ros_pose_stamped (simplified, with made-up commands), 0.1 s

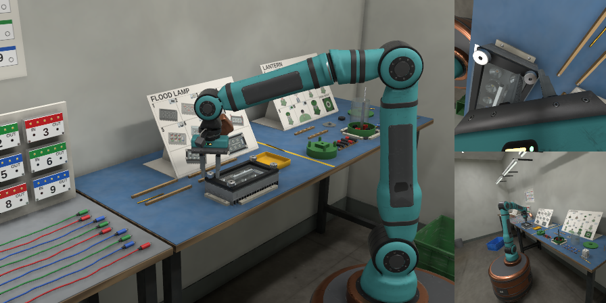R 536 342 74, -1 0 -100, 80 59 -1, 34. Base. Camera -512 1446 730, 62 -70 -36, -75 -66 1
pose: {position: {x: 0.5362, y: 0.3415, z: 0.0735}, orientation: {x: -0.450, y: -0.893, z: 0.003, w: 0.002}}
gripper: {position: 0.0335}
base: {forward: 0.0000, left: 0.0000, turn_left: 0.000}

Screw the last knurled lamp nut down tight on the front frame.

pose: {position: {x: 0.5355, y: 0.3410, z: 0.0742}, orientation: {x: -0.135, y: -0.991, z: 0.000, w: 0.000}}
base: {forward: -0.0001, left: 0.0001, turn_left: 0.000}
